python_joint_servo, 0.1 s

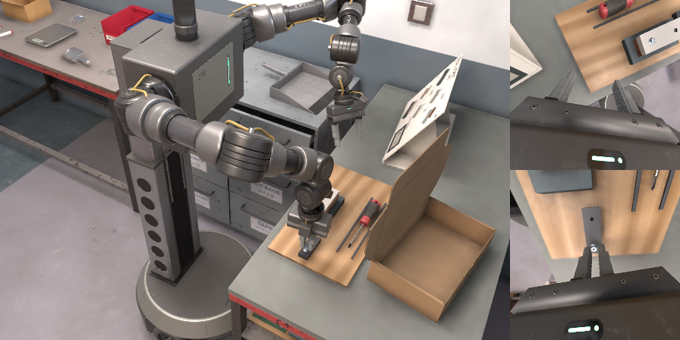R joints 104 19 -128 99 -55 8 -106, 526 -182 57, 0 0 -100, 100 8 0, 13. L joints 105 45 -111 127 -55 -14 -52, 495 206 145, 32 -28 -90, -66 -75 0, 68. Torso joints 777. Base. Camera 813 -1037 1114, -35 66 -66, 88 47 0
right.servo_j([1.808, 0.326, -2.232, 1.734, -0.958, 0.131, -1.845])
right.gripper.move(0.013)
left.servo_j([1.830, 0.779, -1.944, 2.219, -0.966, -0.244, -0.916])
left.gripper.move(0.068)
torso.move(0.777)
base.move(0.000, 0.000, 0.000)

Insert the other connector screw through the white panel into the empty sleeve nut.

right.servo_j([1.806, 0.328, -2.233, 1.738, -0.957, 0.127, -1.844])
